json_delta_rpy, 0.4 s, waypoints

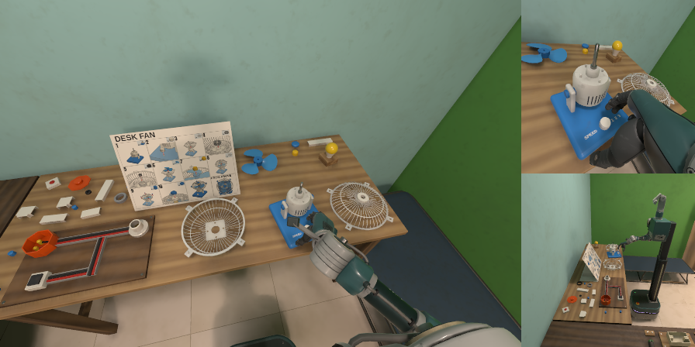R 400 -215 102, 28 23 -93, 72 -70 4, 78, tips 15 1 125, 23 93 126, 7 94 125, -10 41 66, -21 39 59. Base. Camera 128 -20 727, 65 -12 -75, -19 -98 0

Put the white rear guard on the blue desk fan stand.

{"arm": {"position": {"x": 3.9, "y": 107.2, "z": 4.9}, "rotation": {"roll": -14.2, "pitch": -8.8, "yaw": 11.8}, "grip": 0.48, "thumb": {"thumb_x": 0.0, "thumb_y": 15.0, "thumb_z": 0.0}, "index": {"index_x": 0.0, "index_y": -13.6, "index_z": -0.2}, "middle": {"middle_x": 0.0, "middle_y": -14.8, "middle_z": -0.1}, "ring": {"ring_x": 0.1, "ring_y": 0.0, "ring_z": -0.9}, "little": {"little_x": -0.4, "little_y": 0.1, "little_z": -0.6}}, "base": {"forward": 0.1, "left": 0.1, "turn_left": 0.0}}
